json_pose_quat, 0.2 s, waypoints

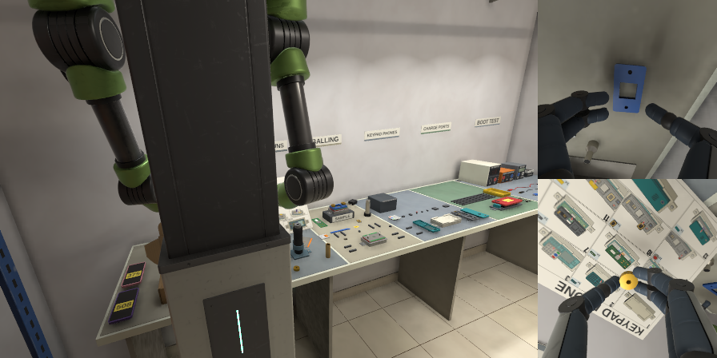R 495 -226 984, 74 0 -68, -48 71 -52, 16, tips 0 -17 145, 12 16 146, -12 15 146. L 553 123 831, 0 0 -100, 98 18 0, 44, tips 0 31 129, 12 -30 130, -12 -30 130. Base. Camera -582 39 1411, 92 -28 -28, -31 -95 -7
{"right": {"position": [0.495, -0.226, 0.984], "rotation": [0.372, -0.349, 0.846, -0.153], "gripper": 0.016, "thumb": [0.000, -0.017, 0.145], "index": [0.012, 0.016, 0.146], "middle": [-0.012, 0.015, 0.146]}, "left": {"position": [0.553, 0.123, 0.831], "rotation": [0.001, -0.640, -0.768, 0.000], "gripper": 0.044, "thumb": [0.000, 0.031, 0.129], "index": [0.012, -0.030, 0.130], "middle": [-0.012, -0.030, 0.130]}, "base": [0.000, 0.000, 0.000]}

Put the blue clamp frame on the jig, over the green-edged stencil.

{"right": {"position": [0.495, -0.226, 0.985], "gripper": 0.001, "thumb": [0.000, -0.009, 0.141], "index": [0.012, 0.008, 0.143], "middle": [-0.012, 0.006, 0.143]}, "left": {"position": [0.552, 0.124, 0.804], "rotation": [0.002, -0.641, -0.768, -0.002], "index": [0.012, -0.031, 0.130], "middle": [-0.012, -0.031, 0.130]}}
